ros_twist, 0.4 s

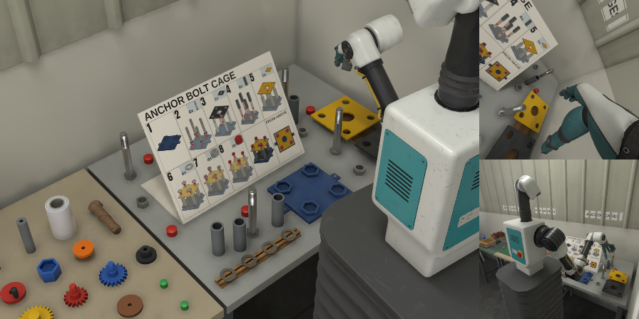R 532 -297 263, 8 -32 -94, 99 10 5, 96, tips 15 -12 123, 21 106 124, 4 106 125, -13 107 122, -28 104 102. Base. Camera -537 709 1237, 64 -39 -66, -54 -84 -2

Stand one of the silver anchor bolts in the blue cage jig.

twist: {linear: {x: 0.013, y: 0.071, z: 0.029}, angular: {x: 0.50, y: 0.10, z: -0.14}}
gripper: {position: 0.096}
thumb: {thumb_x: 0.000, thumb_y: 0.000, thumb_z: 0.000}
index: {index_x: 0.000, index_y: 0.000, index_z: 0.000}
middle: {middle_x: 0.000, middle_y: 0.000, middle_z: 0.000}
ring: {ring_x: 0.000, ring_y: 0.000, ring_z: 0.000}
little: {little_x: 0.000, little_y: 0.000, little_z: 0.000}
cmd_vel: {linear: {x: 0.000, y: 0.000}, angular: {z: 0.000}}
